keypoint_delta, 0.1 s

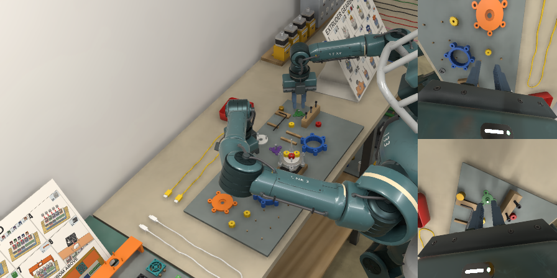R 200 1137 1382, 0 100 0, 100 0 -2, 18. L -9 1085 1059, 0 100 0, -54 0 84, 29. Base. Camera 1193, -7 68 73, 99 10 0

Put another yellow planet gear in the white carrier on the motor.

R500500500 L492529497500500500501500500
